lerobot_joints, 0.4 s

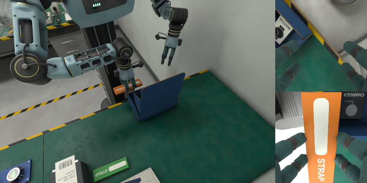R joints 50 32 -86 117 53 -91 93, 316 -56 138, 0 -1 -100, 99 -15 0, 38, tips 19 -27 130, 19 28 131, -19 27 131, -19 -27 131. L joints -22 36 -2 138 42 -94 -24, 309 215 167, 11 -24 -96, -57 78 -26, 61, tips 19 39 131, 19 -39 131, -19 -39 131, -19 39 131. Torso joints 843. Base. Camera 724 -239 659, -53 31 -79, 56 83 -5
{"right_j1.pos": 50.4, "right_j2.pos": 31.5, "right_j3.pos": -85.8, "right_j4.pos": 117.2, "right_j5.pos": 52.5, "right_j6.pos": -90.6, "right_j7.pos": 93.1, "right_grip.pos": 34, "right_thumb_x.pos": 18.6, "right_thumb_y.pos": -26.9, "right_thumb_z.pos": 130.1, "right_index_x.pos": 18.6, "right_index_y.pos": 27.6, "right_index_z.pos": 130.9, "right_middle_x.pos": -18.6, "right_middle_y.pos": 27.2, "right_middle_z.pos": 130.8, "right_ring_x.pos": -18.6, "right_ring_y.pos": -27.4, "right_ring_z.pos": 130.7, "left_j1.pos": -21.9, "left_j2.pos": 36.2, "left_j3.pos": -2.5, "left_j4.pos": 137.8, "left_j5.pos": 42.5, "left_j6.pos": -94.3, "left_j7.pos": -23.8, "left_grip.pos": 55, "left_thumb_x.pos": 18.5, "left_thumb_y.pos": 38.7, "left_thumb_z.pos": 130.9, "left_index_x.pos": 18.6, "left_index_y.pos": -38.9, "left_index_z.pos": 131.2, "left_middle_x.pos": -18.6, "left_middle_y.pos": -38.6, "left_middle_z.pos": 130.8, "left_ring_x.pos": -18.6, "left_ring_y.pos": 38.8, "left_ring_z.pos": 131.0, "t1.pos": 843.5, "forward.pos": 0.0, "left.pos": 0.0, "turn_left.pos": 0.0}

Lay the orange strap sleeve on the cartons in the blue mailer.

{"right_j1.pos": 52.9, "right_j2.pos": 12.3, "right_j3.pos": -84.0, "right_j4.pos": 93.9, "right_j5.pos": 54.1, "right_j6.pos": -90.7, "right_j7.pos": 89.1, "right_grip.pos": 21, "right_thumb_x.pos": 18.5, "right_thumb_y.pos": -12.8, "right_thumb_z.pos": 125.9, "right_index_x.pos": 18.6, "right_index_y.pos": 3.8, "right_index_z.pos": 123.1, "right_middle_x.pos": -18.6, "right_middle_y.pos": 3.5, "right_middle_z.pos": 122.9, "right_ring_x.pos": -18.6, "right_ring_y.pos": -3.8, "right_ring_z.pos": 123.0, "left_j1.pos": -21.9, "left_j2.pos": 36.1, "left_j3.pos": -2.6, "left_j4.pos": 137.9, "left_j5.pos": 42.4, "left_j6.pos": -94.2, "left_j7.pos": -23.8, "left_grip.pos": 55, "left_thumb_x.pos": 18.5, "left_thumb_y.pos": 38.8, "left_thumb_z.pos": 130.9, "left_index_x.pos": 18.6, "left_index_y.pos": -39.3, "left_index_z.pos": 130.9, "left_middle_x.pos": -18.6, "left_middle_y.pos": -38.9, "left_middle_z.pos": 130.8, "left_ring_x.pos": -18.6, "left_ring_y.pos": 39.0, "left_ring_z.pos": 131.0, "t1.pos": 843.7, "forward.pos": -0.1, "left.pos": 0.0, "turn_left.pos": 0.0}
